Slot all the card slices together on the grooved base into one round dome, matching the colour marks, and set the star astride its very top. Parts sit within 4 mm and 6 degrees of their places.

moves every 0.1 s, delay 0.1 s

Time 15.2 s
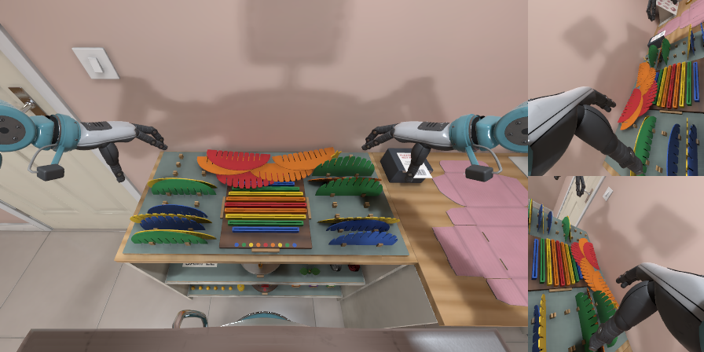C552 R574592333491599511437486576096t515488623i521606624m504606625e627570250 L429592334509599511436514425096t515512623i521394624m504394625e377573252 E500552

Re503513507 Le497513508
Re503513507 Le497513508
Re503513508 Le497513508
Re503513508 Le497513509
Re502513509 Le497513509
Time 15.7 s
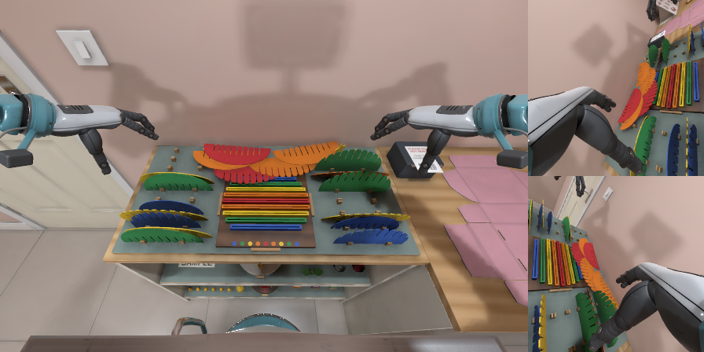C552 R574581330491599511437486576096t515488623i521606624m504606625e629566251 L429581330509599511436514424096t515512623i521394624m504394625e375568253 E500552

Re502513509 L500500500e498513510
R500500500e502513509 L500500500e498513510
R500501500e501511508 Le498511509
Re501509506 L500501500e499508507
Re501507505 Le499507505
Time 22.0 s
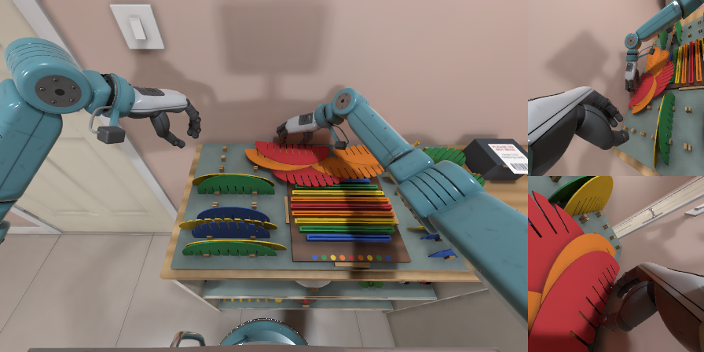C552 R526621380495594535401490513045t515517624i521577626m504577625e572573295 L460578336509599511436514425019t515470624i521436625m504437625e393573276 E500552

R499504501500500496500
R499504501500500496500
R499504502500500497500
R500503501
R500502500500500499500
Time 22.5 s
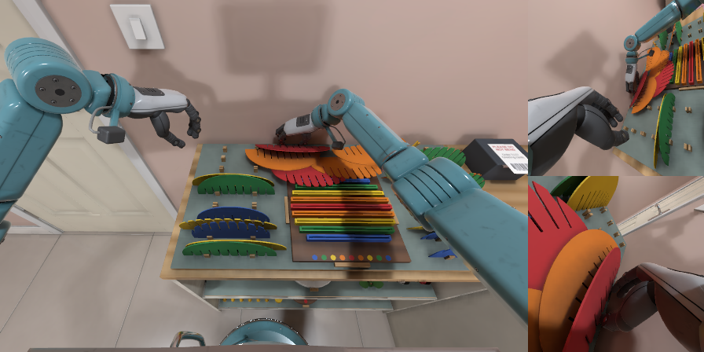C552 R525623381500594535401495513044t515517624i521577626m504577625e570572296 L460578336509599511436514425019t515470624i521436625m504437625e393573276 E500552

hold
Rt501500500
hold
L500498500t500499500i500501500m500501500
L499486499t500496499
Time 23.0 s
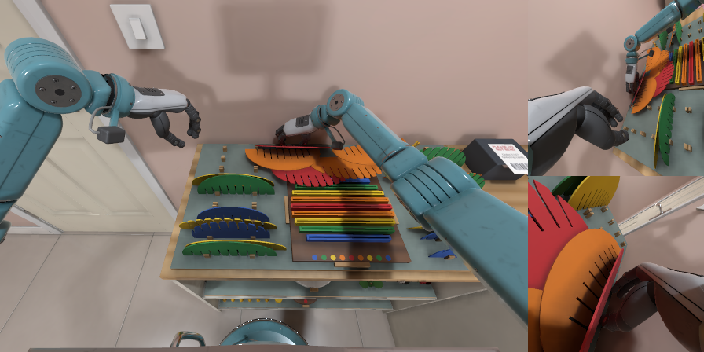C552 R525623381501594535401496513044t515517624i521577626m504577625e569572296 L460578336509599511436514425019t515470624i521436625m504437625e393573276 E500552

L497473497t500499500
L496462496t500497499m500501499
L496455495t500501501m500499500
Rt502500500 L498452494t500501500m500499500
L502453492501498499500m500499500
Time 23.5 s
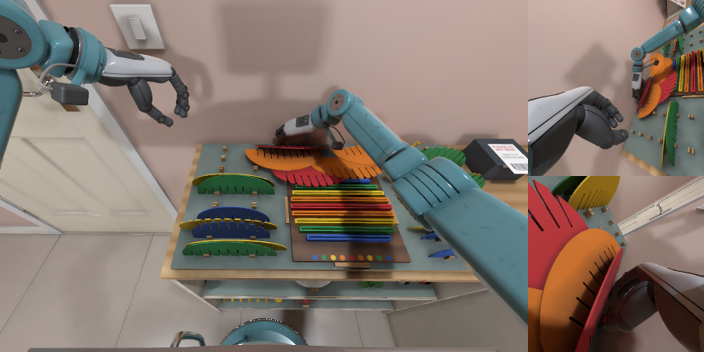C552 R525623381501594535401496513044t515517624i521577626m504577625e569572296 L458560335509599511436514424016t515468624i521437625m504438625e393565281 E500552

R500500500 L512458488503494497500
L522464485504490494500
L530476484506487492500
L534489487507486492500e515493513
L534506497507486492500e511499508
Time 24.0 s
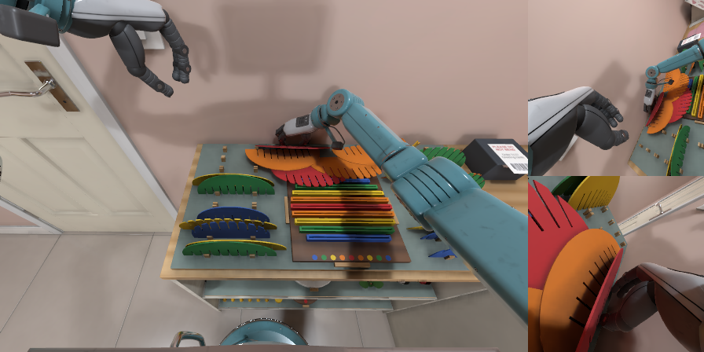C552 R525623381501594535401496513044t515517624i521577626m504577625e569572296 L468542328516597520451525417017t515469624i521437625m504437625e399555290 E500552

L532520507506487492500
L527532516505489493500
L522539523504491494500
L519542526503493495500
L518542526504493496500e515535492
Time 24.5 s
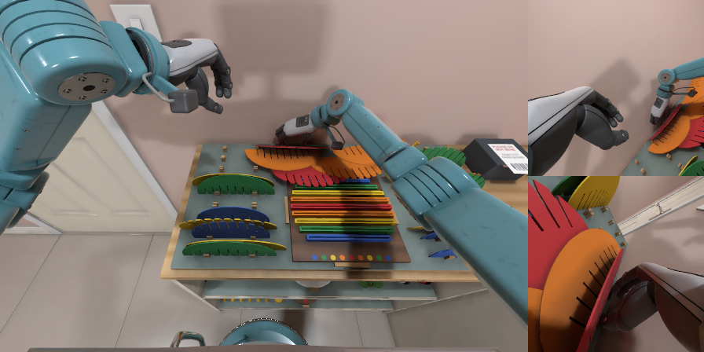C552 R525623381501594535401496513044t515517624i521577626m504577625e569572296 L483555335522592533473538412017t515469624i521437625m504437625e406562292 E500552

Rt501501501 L518541525504493496500
L517541525503493496500
L515540524503494497500
L514539522502496497500
L513537520502497498500
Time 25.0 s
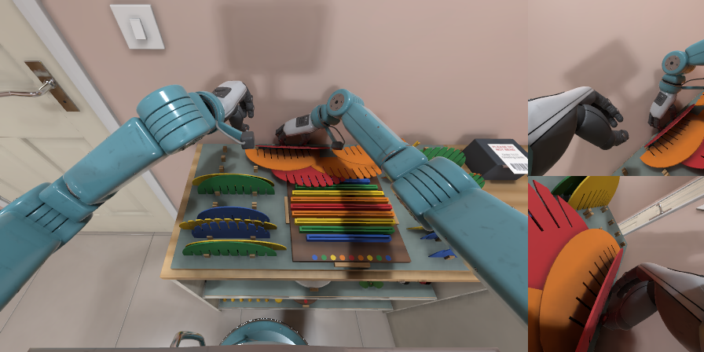C552 R525623381501594535401496513044t515518625i521577626m504577625e569572296 L493577348523588540485544411017t515469624i521437625m504437625e414578288 E500552

Rt500500499 L511536519
L510534518501499499500e509511495
L509533517e509509496
L509533516e510509497
L509532515e511508497
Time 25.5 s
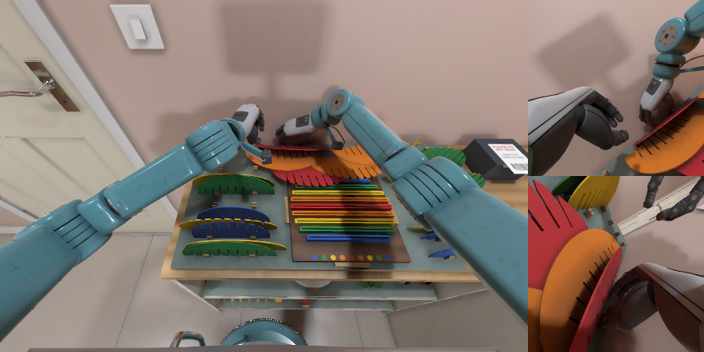C552 R525623381501594535401496513044t515518624i521577626m504577625e569572296 L498595358524587542489546412017t515469624i521437625m504437625e420585285 E500552

L508528513e511507497
L506523511e510505498
L503514506e506503499
hold
L500500500
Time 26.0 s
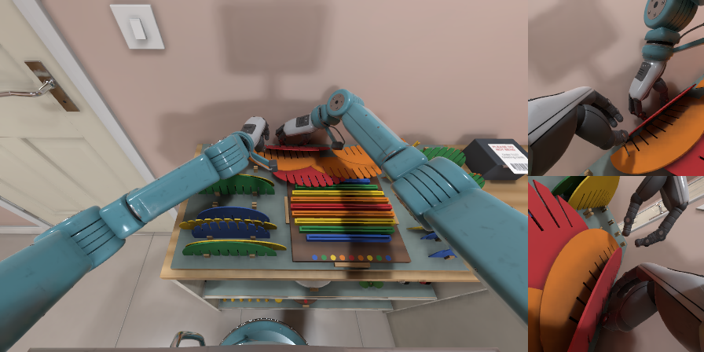C552 R525623381501594535401496513044t515518624i521577626m504577625e569572296 L501607364524587542489546412017t515469624i521437625m504437625e425588283 E500552

hold
hold
L498503500503500500500
L496506499506500500500
L496509500507501500500
L498509502506501500500
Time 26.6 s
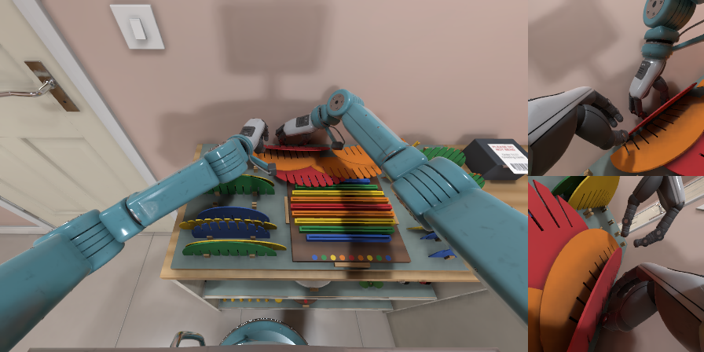C552 R525623381501594535401496513044t515518624i521577626m504577625e569572296 L501608364524586546489549414017t515469624i521437625m504437625e424590282 E500552

L500511504
L502510505
Ri500499500 L503509507
L503508509
L503507510
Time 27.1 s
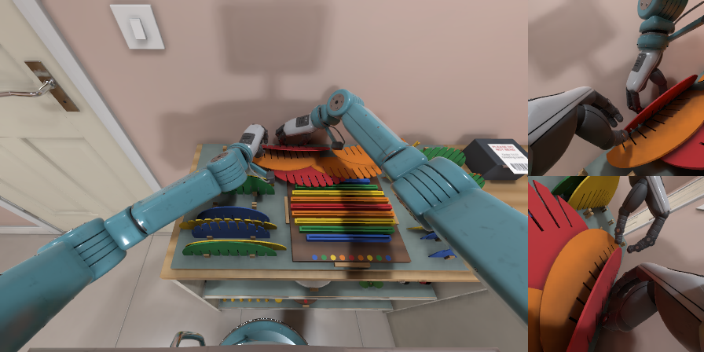C552 R525623381501594535401496513044t515518624i521577626m504577625e569572296 L501613366524583550488554417017t515469624i521437625m504437625e426592280 E500552

L504507509
Ri500500499 L503507509
L503505508
L502503505
Rt500499500
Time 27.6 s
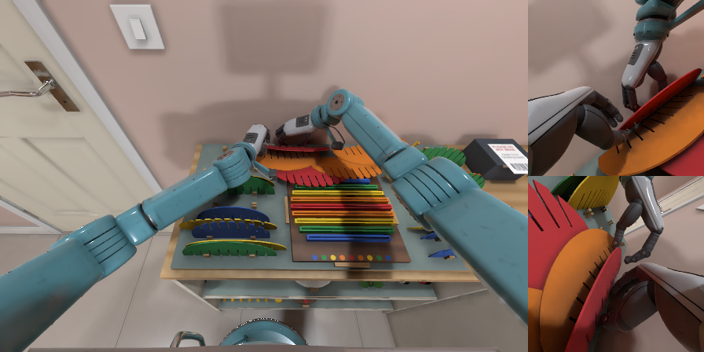C552 R525623381501594535401496513043t515518624i521576625m504577625e569572296 L503617371524583550488554417017t515469624i521437625m504437625e430592281 E500552

Ri500500501
hold
Lt500498500i500501500m500502500
Lt500496500i500503500m500504500
hold
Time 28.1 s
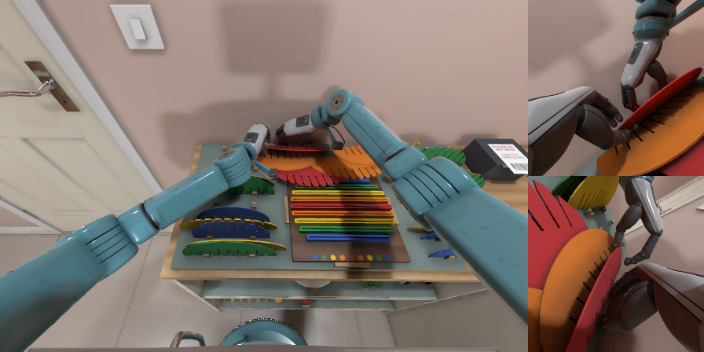C552 R525623381501594535401496513044t515517624i521576626m504577625e569572296 L503617371524583550488554417017t515469624i521437625m504437625e430592281 E500552

Lt500496500i500504500m500504500
Lt500496500i500504500m500504500
Li500504500m500504500
Lt500496500i500504500m500504500
Lt500496500i500504500m500505500
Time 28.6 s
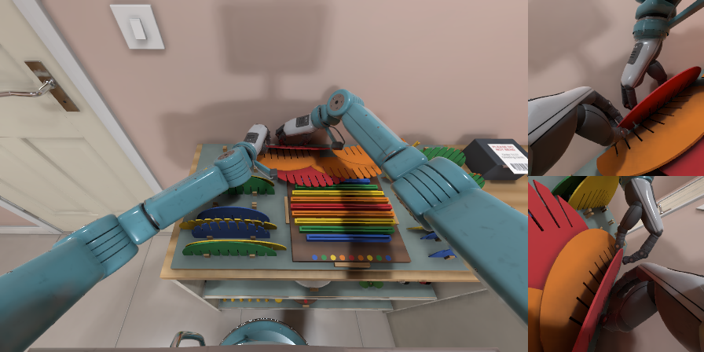C552 R525623381501594535401496513044t515517624i521576626m504577625e569572296 L503617371524583550488554417005t515463624i521443625m504444625e430592281 E500552

Lt500496500i500504500
Lt500501500i500504500m500499500
Lt500497499i500501499m500501499
Lt501493497i500502498m500502498
Lt501488496i500504498m500504499
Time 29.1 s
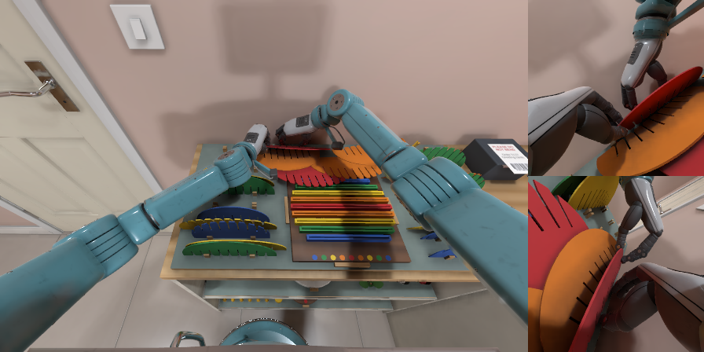C552 R525623381501594535401496513044t515517624i521576626m504577625e569572296 L503617371524583550488554417001t515463625i521447625m504446625e430592281 E500552

hold
Li499505498m500504499
Lm500504498
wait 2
R500488503
R500476505
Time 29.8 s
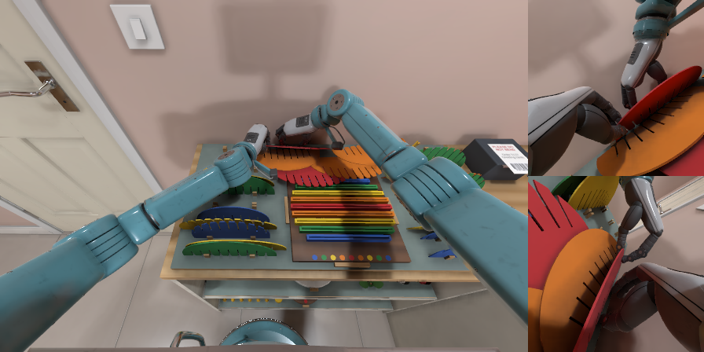C552 R525623381501594535401496513044t515517624i521576626m504577625e569572296 L503617371524583550488554417000t515460624i521447624m504447625e430592281 E500552

R502466504
R507463500499501501500
R521467490498505502500
R535477480496509503500
R543483475495511504500
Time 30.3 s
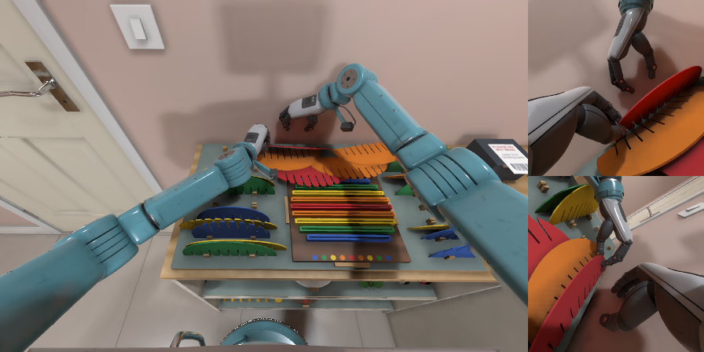C552 R529607380501594534401495516044t515517624i521576626m504577625e576569296 L503617371525583550488554417000t515460624i521447624m504447625e431592281 E500552

R543484475495511505500
R543484475496511505500e544504476
R544484475496511504500
R544484475495511504500
R543484475495511504500
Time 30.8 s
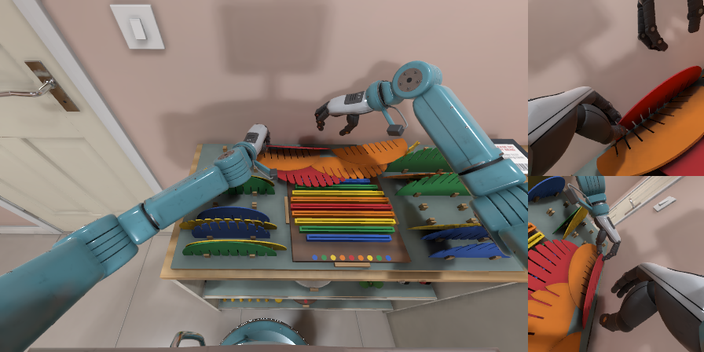C552 R552598367500596527408489537044t515517624i521576626m504577625e600573284 L503617371525583550488554417000t515460624i521447624m504447625e430592281 E500552

R543484475495511504500
R544484475495511504500
R544484475495511504500
R543484475495511504500
R543484475496511504500
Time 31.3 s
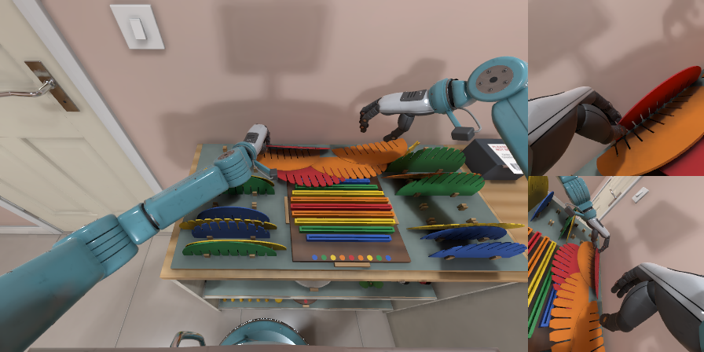C552 R575589353497598519418487556044t515517624i521576626m504577625e617570269 L503617371525583550488554417000t515460624i521447624m504447625e430592281 E500552

R543483475496511504500
R543483475495510504500
R542485476495510504500
R535488480496509504500
R526491486497507503500
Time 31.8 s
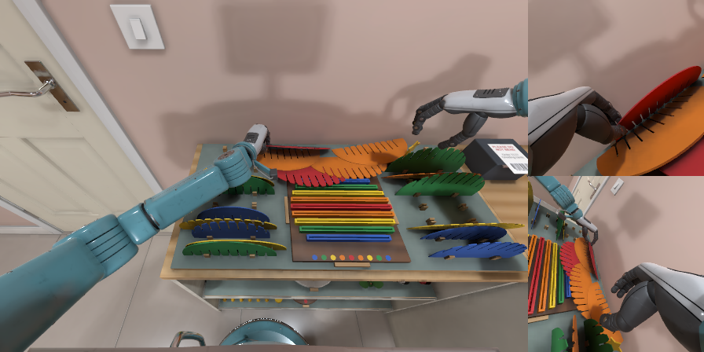C552 R598580339493599513432486572044t515517624i521576626m504577625e629561252 L503617371525583550488554417000t515460624i521447624m504447625e430592281 E500552

R514495493
hold
hold
hold
L499491496t500491497i500504499m501504498
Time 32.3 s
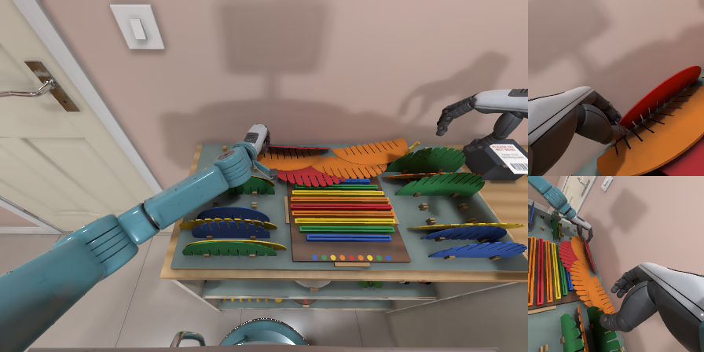C552 R605578335491599511437486576044t515517624i521576626m504577625e632558247 L503617371524583550488554417000t515460624i521447624m504447625e430592281 E500552

L498481493500501500500e489494504
L499474494e489491507
L500473496e493490508
L500473497
L500472498
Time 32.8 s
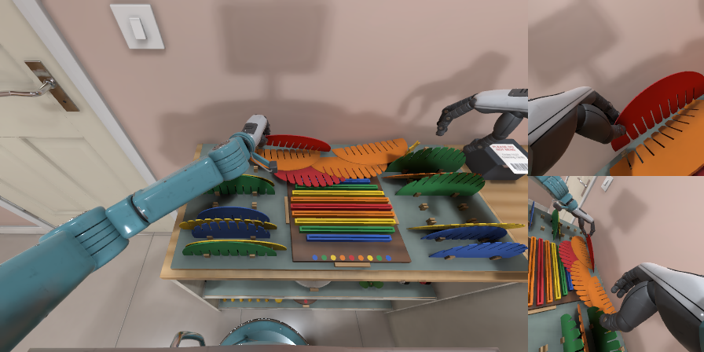C552 R605578335491599510437486576044t515517624i521576626m504577625e632558247 L502606369525583550487554417000t515459624i521446625m505447625e427589283 E500552

L500472498
L500472498
L500475498
L500479498
L500487499
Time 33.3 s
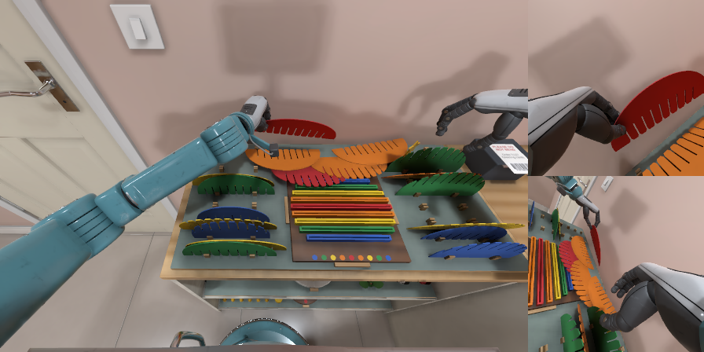C552 R605578335491599510437486576044t515517624i521576626m504577625e632558247 L502592368525583550487554417000t515459624i521446625m505447625e425584287 E500552

hold
hold
hold
hold
R492496498503496499500t500503500i500496500m500497500 L501491496500503504500
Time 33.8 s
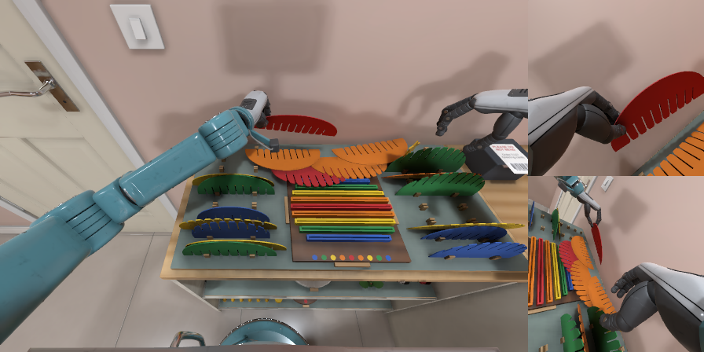C552 R605578335491599510437486576044t515517624i521576626m504577625e632558247 L502590367525583550487554417000t515459624i521446625m505447625e425583288 E500552

R483491496506492498500t500508500i500494500m500491500 L502481492500506508500e494482511
R475488494508488497500t500510500i500494500m500495500 L503471489500509512500
R471486494509486497500t500504500i500494500m500495500 L504467487500511514500
R469486493509484497500t500503500i500495500m500496500 L505465486500512515500
R469485493509484496500i500497500m500498500 L505465486500512516500
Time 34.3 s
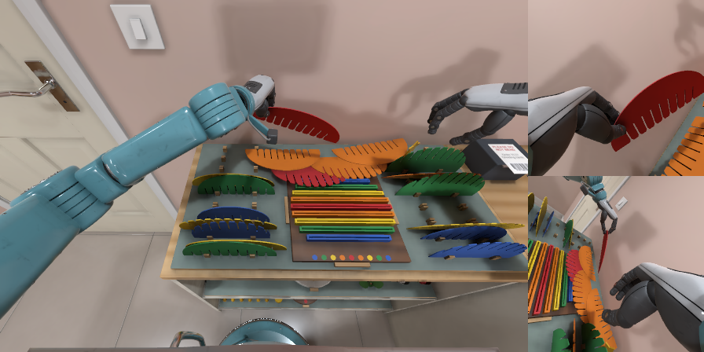C552 R594573333492597521423481561029t515525624i521569626m504570625e632558247 L504577362516587547466550420000t515459624i521446625m505447625e423574293 E500552

R470486493509485496500t501509498i500494498m500496499 L504465486500512516500
R470486494509485497500t500499500i500499500m500499500 L505465486500511515500
R469486494510484497500t500505499i500496499m500497499 L505465486500511515500e504463512
R469485494510484497500t499498501i500503501m500500501 L505465486500512515500
R469486493509485497500i500502500 L504465486499512515500
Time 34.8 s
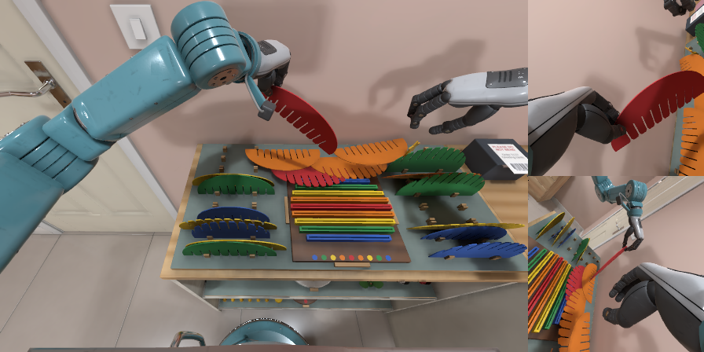C552 R577565331491593536408478533021t515529624i521564625m504566625e630560252 L505559355500589546437536431000t515459624i521446625m505447625e424556301 E500552

R470486493509485497500t500498501 L504465486499511515500
R471486494509484497500 L505465486500511515500
R470486494510484497500m500500499 L505467486500511514500
R470486494510485497500 L503473489500509512500
R470486494509485497500 L502480492500507509500
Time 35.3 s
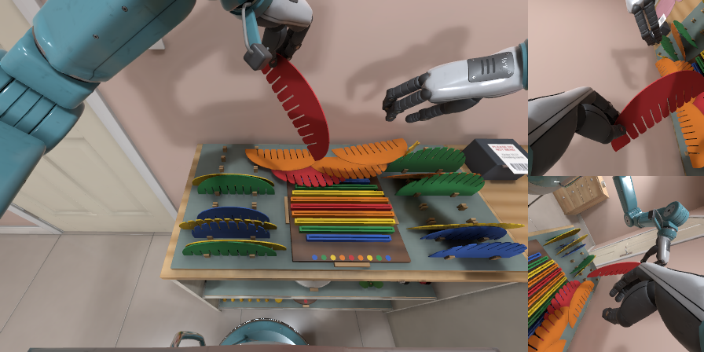C552 R561557328485586548402482502024t515527625i521566625m504566625e625562261 L507541347486587547417516446000t515459624i521446625m505447625e430537304 E500552

R470486494509485497500 L501489495
R470486494509485497500 L501496498500501501500
R470486494510485497500
R470486494510484496500 L500500501t500493498i500506498
R471486494509484496500
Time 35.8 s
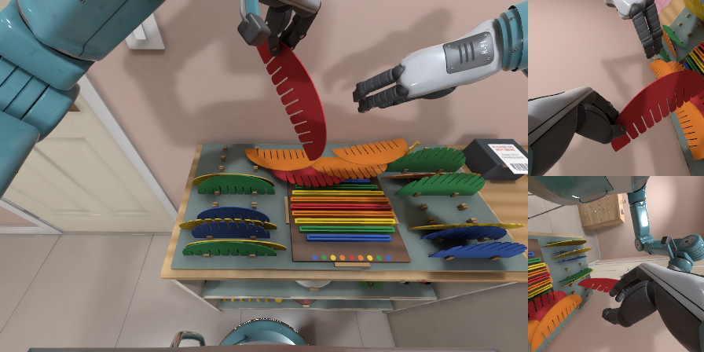C552 R545549325475578557405490472024t515527625i521566625m504566625e618562273 L508537346483586548414511450000t515459624i521446625m505447625e432532304 E500552

R471486495509485497500
R471486495509485497500
R472486495509485497500
R476489495508488498500
R482492496506491498500
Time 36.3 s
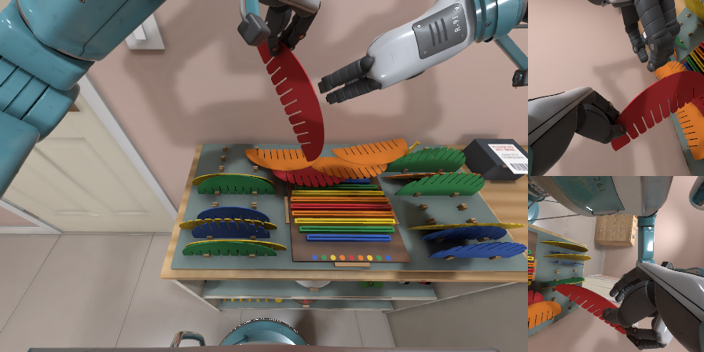C552 R529541322463570561416503446024t515527625i521566625m504566625e607558286 L508537346483586548414511450000t515460624i521447625m505447625e432532304 E500552

R491495498503495499500
hold
hold
hold
hold
R496506504500501500500
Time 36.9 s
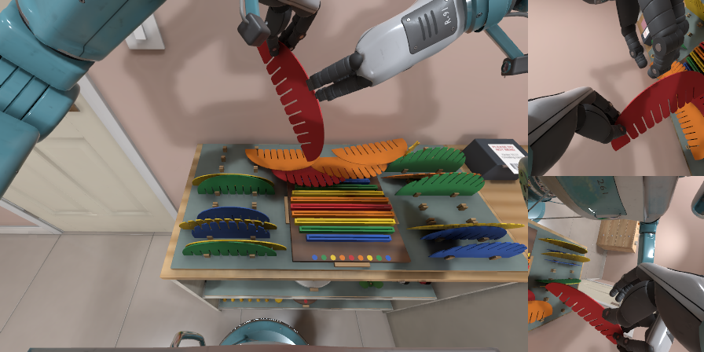C552 R525540321460568562419506441024t515527625i521566625m504566625e603556289 L508537346483586548414511450000t515460624i521447625m505447625e432532304 E500552

R492511508500502499500
R491512510499502499500
R493510509
R495510509
R496509508
